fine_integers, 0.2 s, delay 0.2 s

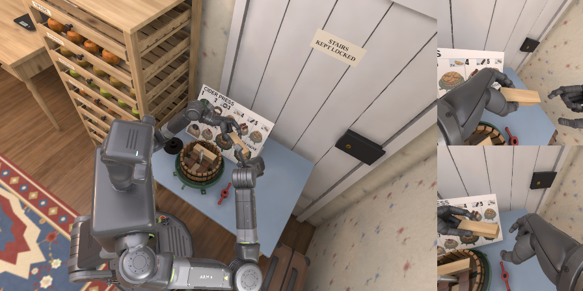R 457 121 300, -11 54 -84, 98 21 1, 31, tips 15 15 124, 15 79 125, 7 43 74, -10 40 66, -21 39 59. L 445 254 280, 40 -78 -48, -87 -48 6, 30, tips 15 -23 125, 23 -65 125, 7 -69 125, -10 -42 56, -22 -42 51. Base. Camera 124 -355 1225, 21 51 -83, 97 -19 13
45662,12089,29956,-16575,-20667,-5047,3148,1499,1461,12415,1522,7898,12523,651,4320,7399,-968,3993,6561,-2143,3868,5933,44530,25387,27987,20068,-11378,11409,2970,1480,-2254,12451,2329,-6520,12541,652,-6927,12521,-1031,-4208,5581,-2185,-4182,5081,0,0,0

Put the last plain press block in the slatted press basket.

44772,18082,32616,-16712,-21851,-3932,3247,1511,1434,12417,1522,7914,12525,652,4341,7326,-979,3997,6503,-2081,3859,5943,43868,23139,27120,19986,-11074,9369,1520,1679,-4558,11847,2187,-5376,12176,608,-5928,12214,-1054,-4231,5567,-2140,-4182,5066,-1,-3,-2
